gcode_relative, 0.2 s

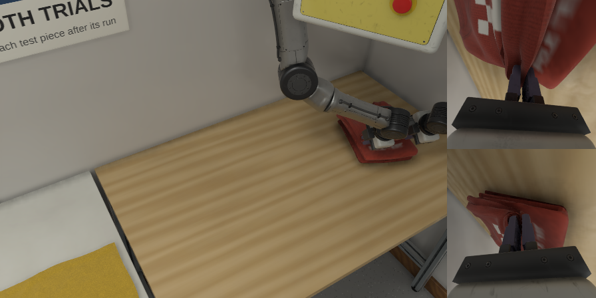R 304 -175 75, 41 36 -84, -63 -55 -54, 7. L 208 -62 75, 41 35 -84, -64 -55 -54, 8. Base. Camera -895 -147 998, 62 36 -70, 50 -87 0

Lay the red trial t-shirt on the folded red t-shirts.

T1 G91 G1 X-1.6 Y-1.9 Z-3.1 A-1.0 B1.2 C-0.3 S5.0
T2 G91 G1 X-2.6 Y-1.6 Z-3.4 A-0.6 B1.4 C0.0 S5.0
